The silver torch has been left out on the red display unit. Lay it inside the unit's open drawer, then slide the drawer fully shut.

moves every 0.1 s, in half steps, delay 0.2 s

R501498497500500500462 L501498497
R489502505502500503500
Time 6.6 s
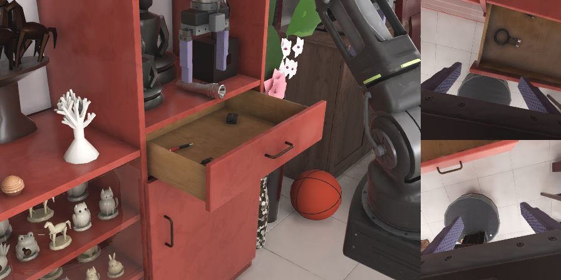C527 R604590554500600500565500576110e652504487 L503598525500600500565500576110e550525454

R467510515504498507500
R442518528508498509500
R421526536511498514500
R412530540513498518500
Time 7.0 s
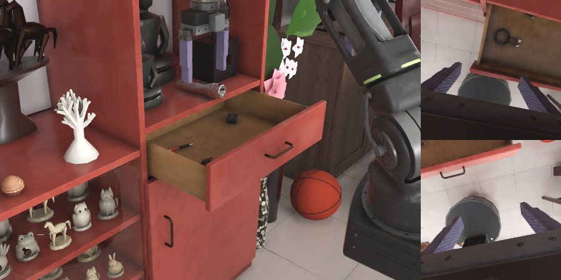C527 R597593558496600503564500577103e653504493 L503598525500600500565500576110e550525454

R407530543516498518500
R406528546516498518500
R403526545515496521500
R401528544515496521500
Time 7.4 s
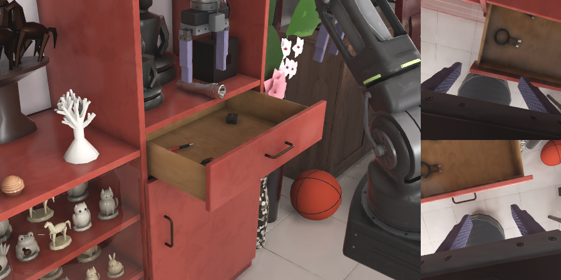C527 R577600567484598513563500578072e658510517 L503598525500600500565500576110e550525454

R399528543514498519500
R401528542514498519500
R404528542516496518500
R405528544516496518500
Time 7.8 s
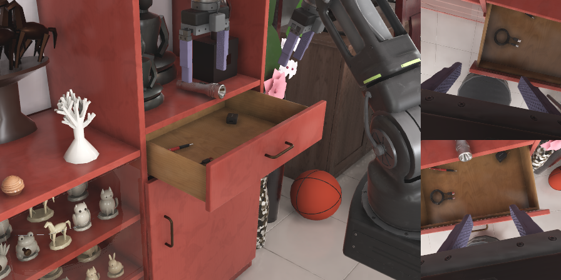C527 R555606578470593521561502579072e654522538 L503598525500600500565500576110e550524454

R405528544514498519500
R407528543516498518500e447548539
R407526543516496518500
R407526543516496518500
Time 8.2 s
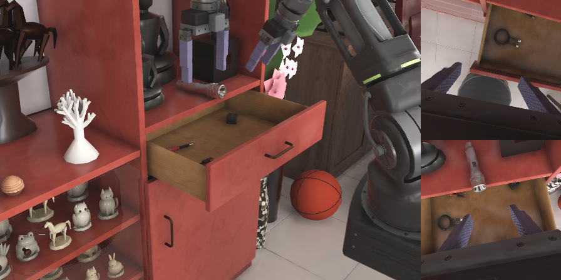C527 R534613588458586530559501581072e643533548 L503598525500600500565500576110e550524454

R407526543516498518500
R416524539513498518500
R429518534512498516500
R447512525510498513500e464538510
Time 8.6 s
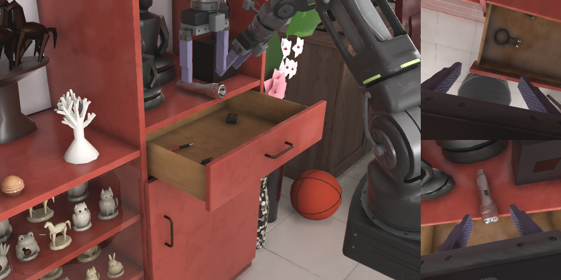C527 R514619597447576536557501582072e630543553 L503598525500600500565500576110e550524454

R463508516507498507500
R480504510505500504500
R492498502
hold
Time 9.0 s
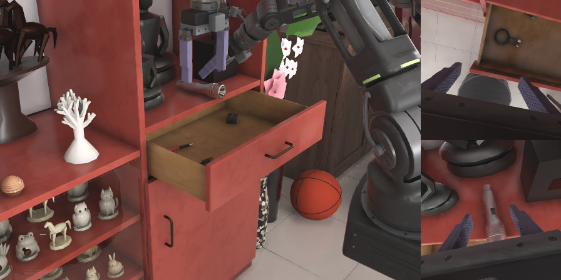C527 R505622602442571539556500583072e624549555 L503598525500600500565500576110e550524454

hold
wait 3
R502496496
hold
hold
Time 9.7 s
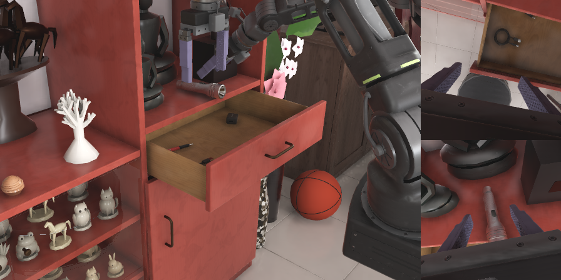C527 R505622602442571540556500583072e624549554 L503598525500600500565500576110e550524454

R499500498
R489514505
R480528512
R472538519
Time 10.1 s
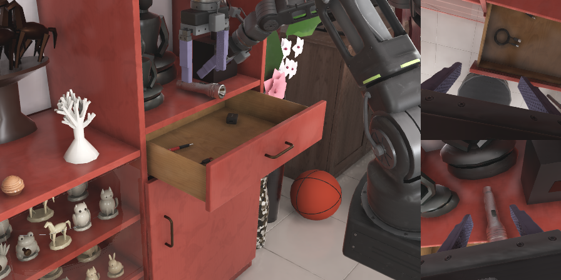C527 R504623602442571540556500583072e622550555 L503598525500600500565500576110e550524454

R466540521
R467540518
R471538518501498502460
R478528514501498502460
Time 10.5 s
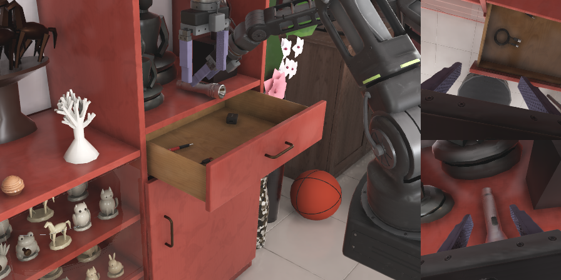C527 R497632607442571539556500583072e614560555 L503598525500600500565500576110e550524454

R486518508500500500460
R494506501
R499498498503500501460
R501498497503500501462
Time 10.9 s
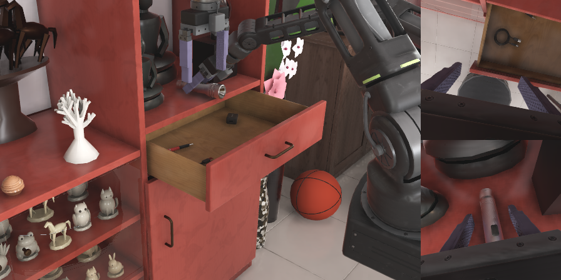C527 R493637609441571539556500583058e610566554 L503598525500600500565500576110e550524454

R501498497500500500460
R502498499500500500460
hold
hold
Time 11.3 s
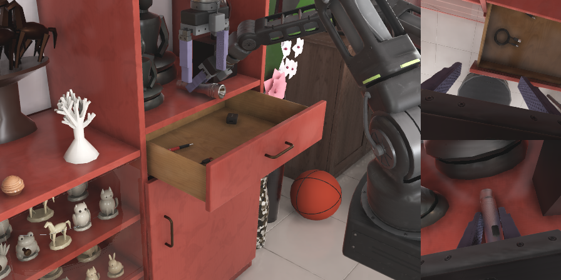C527 R493637609441571539555500583030e610566554 L503598525500600500565500576110e550524454

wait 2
R507476493
R515454486500498500500
R521450478500488500500
R527464467500478500500e549484519
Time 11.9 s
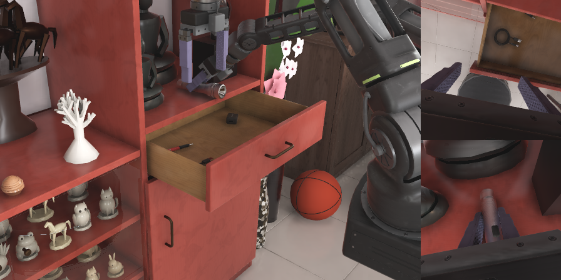C527 R494634608441570540555500583029e612562555 L503598525500600500565500576110e550524454

R529480466498470501500
R527492467498464501500
R526500466500462500500
R526502463500462500500
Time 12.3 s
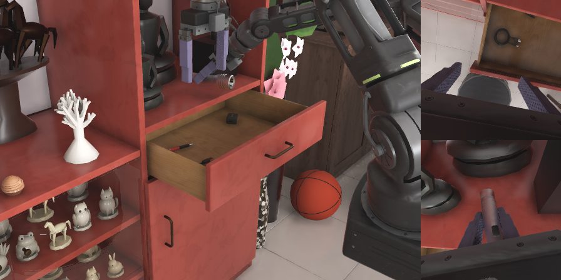C527 R500628602435571528540500592029e624560559 L503598525500600500565500576110e550524454

R529502463500462500500
R531500462500462500500
R531502462500462500500
R531502462500462500500
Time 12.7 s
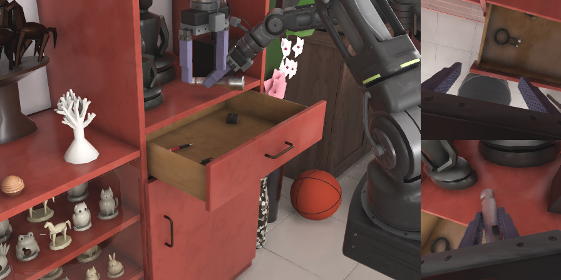C527 R506629595430571509512500599029e634567563 L503598525500600500565500576110e550524454

R531502462498462501500
R532502464498462501500e513546506
R532504464500462500500e505542504
R532504464500464500500
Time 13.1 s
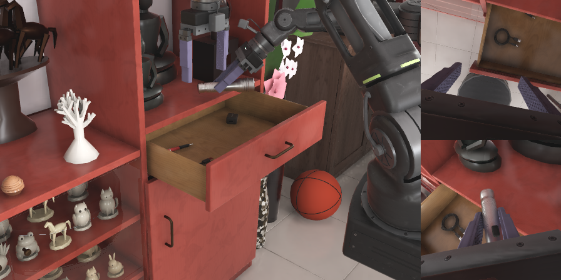C527 R513630587430570488483500599029e640576565 L503598525500600500565500576110e550524454

R527502467500468500500
R524500474500472500500
R518500480499480498500
R511500487499488498500
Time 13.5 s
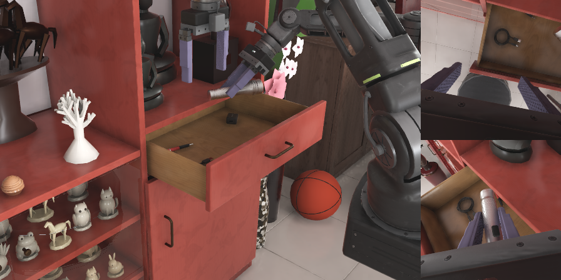C527 R519631580435570470458500591029e641581565 L503598525500600500565500576110e550524454

R505498492
hold
hold
hold
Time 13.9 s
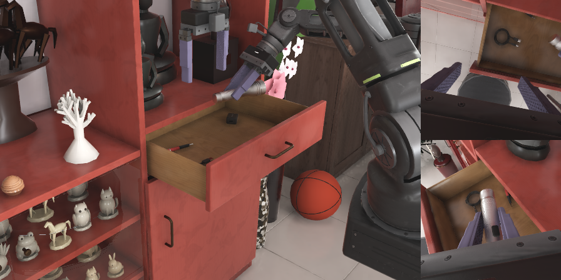C527 R521632578438570465451501587029e640582565 L503598525500600500565500576110e550524454

R501520497
R501544497
R502566499
R502582499502500499500e492548495
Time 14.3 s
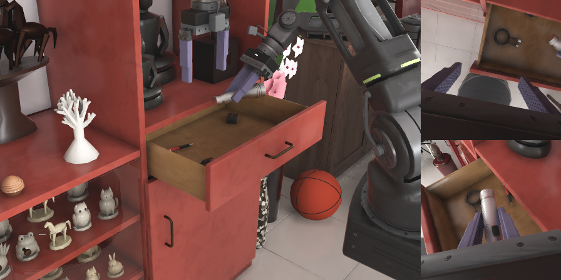C527 R521637578438570465451501587029e640584565 L503598525500600500565500576110e550524454

R502590499
R501588497
R501574497
R501560497
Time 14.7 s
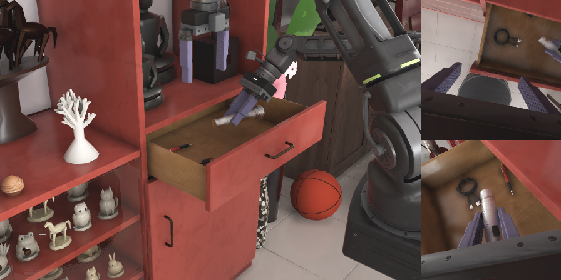C527 R521656578438571465451501587029e638594564 L503598525500600500565500576110e550524454

R502544499
R502532499
R501524497
R499520498500500500525
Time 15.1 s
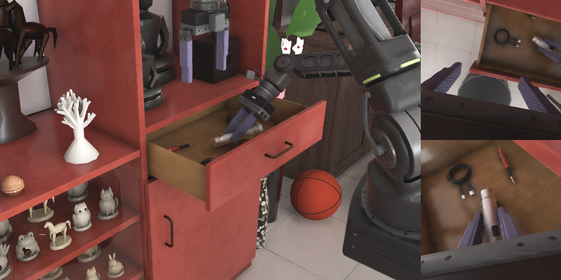C527 R521668578439571465451501587029e636600562 L503598525500600500565500576110e550524454

hold
R501500497
hold
hold
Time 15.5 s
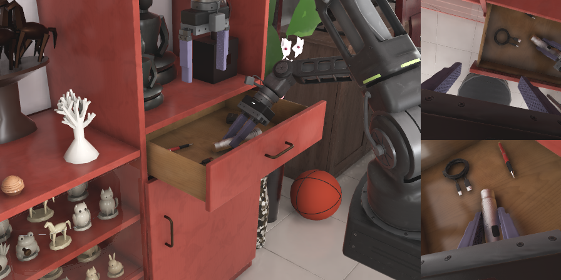C527 R521670578438570465451501587032e635602562 L503598525500600500565500576110e550524454

hold
hold
hold
hold
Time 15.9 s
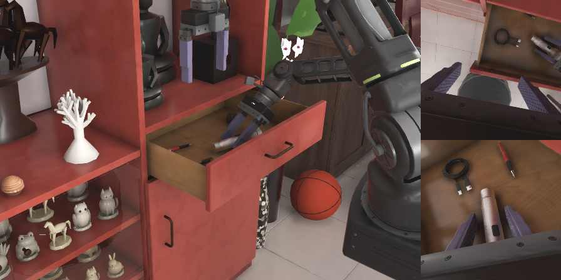C527 R521671578439571465451501587054e635601562 L503598525500600500565500576110e550524454

hold
R502474499
R502446499e513478506
R501418497e511466510
R502402496500500500460e518452510
R513398487502506499460e536440513
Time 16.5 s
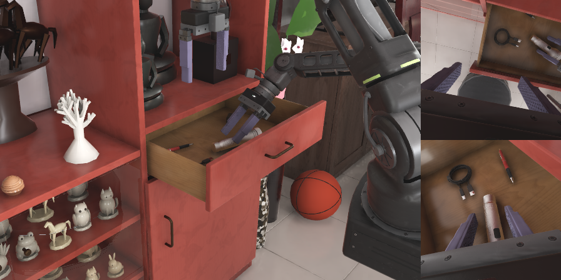C527 R521660578438571465451500587054e637597563 L503598525500600500565500576110e550524454

R528404476502512496460e556434511
R546418460502518492500
R561438446502522492500
R570468434502522492460
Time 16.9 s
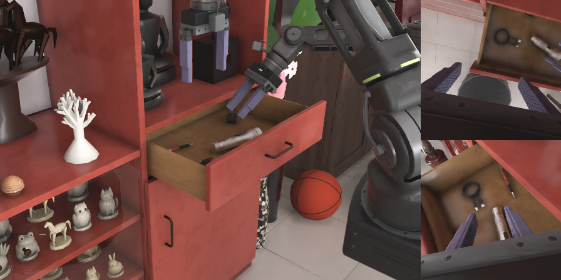C527 R527639573438573472459500591044e650580566 L503598525500600500565500576110e550524454

R575488426501520490465e573420477
R575498424501520490500e558418469
R575502424502522492500
R574510425502522492500
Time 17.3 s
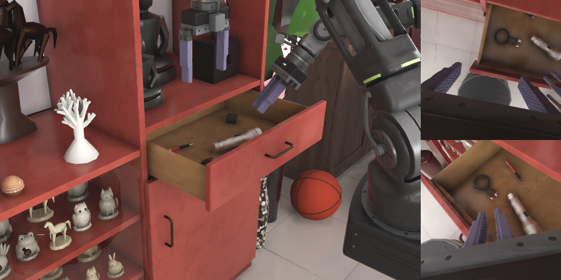C527 R543635558439578485476500597014e666560560 L503598525500600500565500576110e550525454

R569522430501522490500
R546542453500516493500e480438470
R519556477e472492503
R502550492497502499500
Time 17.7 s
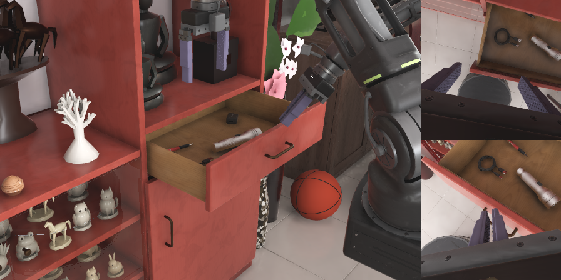C527 R558641545442581496492499600000e667538550 L503598525500600500565500576110e550525454

R497534499
R498516501
hold
hold
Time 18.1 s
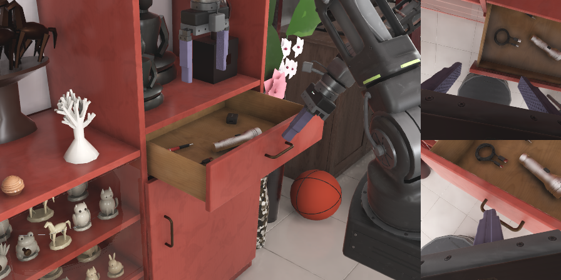C527 R558649544442582495492500600000e664542553 L503598525500600500565500576110e550525454

R486498508
R473498521
R462498530
R457498538
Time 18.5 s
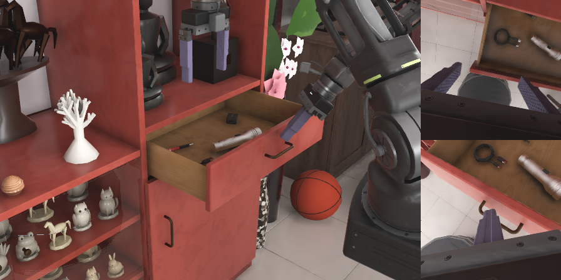C527 R554649547442582495492500600000e662544554 L503598525500600500565500576110e550525454

R445498548
R436496553e467552527
R434496557e462554526
R434496557e457550522
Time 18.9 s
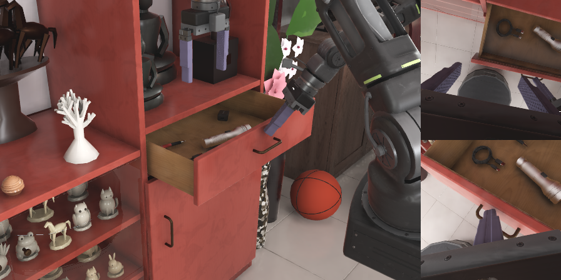C527 R543649557443582495492501600000e656553560 L503598525500600500565500576110e550525454

R434496557e454548516
R434496557e453546512
R438496552e449542508
R444496546e451536504
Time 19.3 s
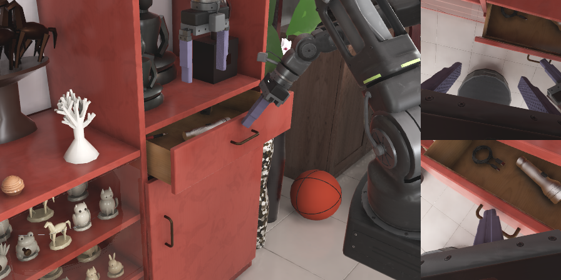C527 R528649569443582494492501600000e646564564 L503598525500600500565500576110e550525454

R456496536e459530502
R466496528e467520499
R472496524e471518499
R476496522e471518499
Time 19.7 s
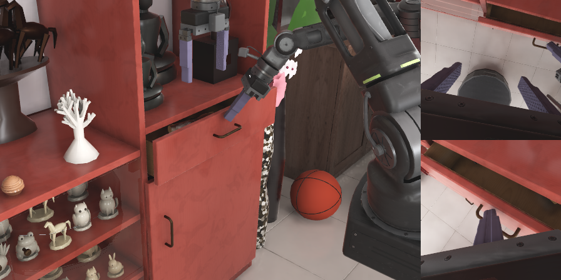C527 R518649578443582495492501600000e637571564 L503598525500600500565500576110e550524454

R478496518e477516497
R484498512
R490498506
hold
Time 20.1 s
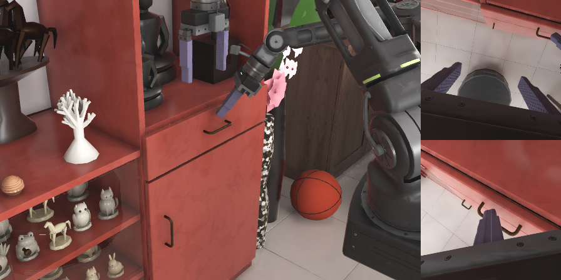C527 R513649582443582495492501600000e632574564 L503598525500600500565500576110e550525454

hold
hold
R518492484
R539484467502500499540
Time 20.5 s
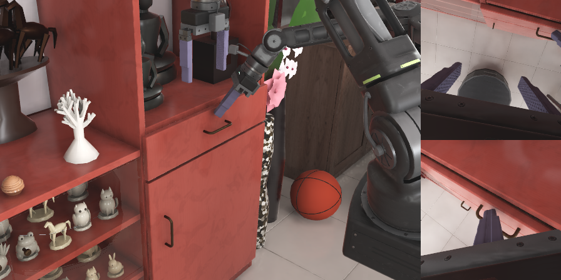C527 R512649583442582495492500600000e631574564 L503598525500600500565500576110e550525454

R555470455500500500540
R559458447500500500540e562450497
R556456450500500500540
R548462456499498498540
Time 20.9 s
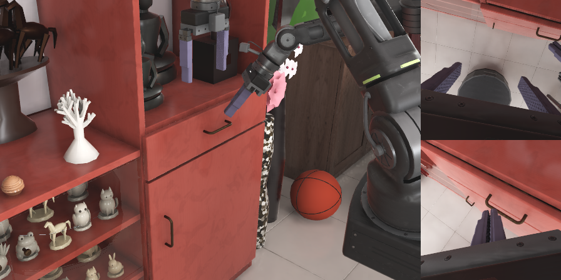C527 R523643574442582496493500600012e643564564 L503598525500600500565500576110e550524454

R536470466499498498540
R521480478498500501540
R509488488498500501540
R504496495499500498540
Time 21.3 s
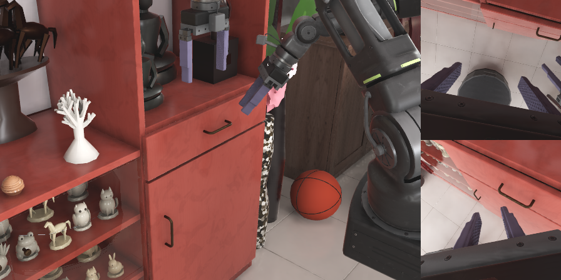C527 R531637567442582496493500600048e651556561 L503598525500600500565500576110e550525454

R502498499500500500540
R501498497500500500540
R501498497500498500535
hold
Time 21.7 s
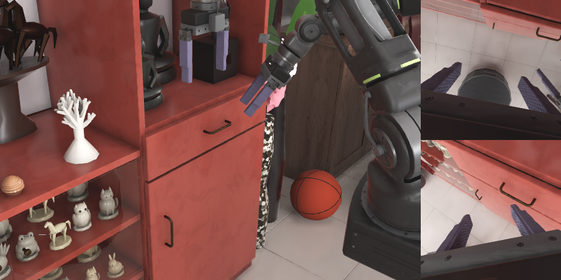C527 R531636567442582495493500600084e651555561 L503598525500600500565500576110e550524454

hold
hold
hold
hold
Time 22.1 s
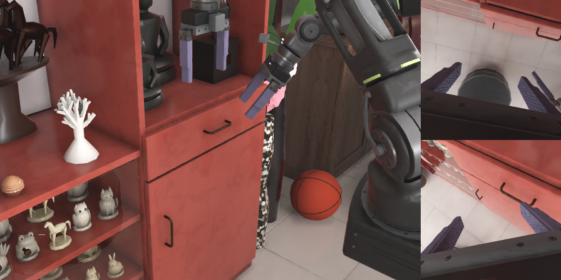C527 R531636567442582495492500600110e651556561 L503598525500600500565500576110e550524454

hold
hold
hold
hold
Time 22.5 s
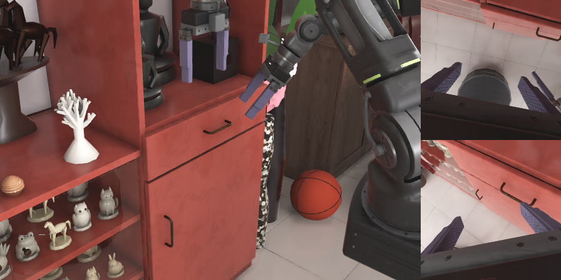C527 R531636567442582495492500600110e651556561 L503598525500600500565500576110e550524454

hold
hold
hold
hold
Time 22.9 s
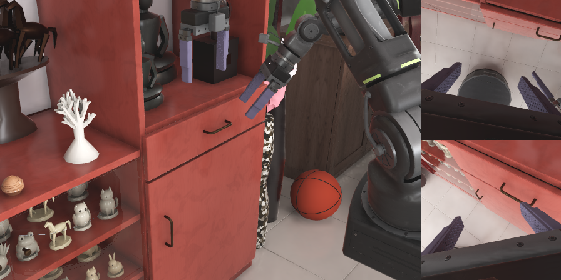C527 R531636567442582495492500600110e651556561 L503598525500600500565500576110e550524454

done
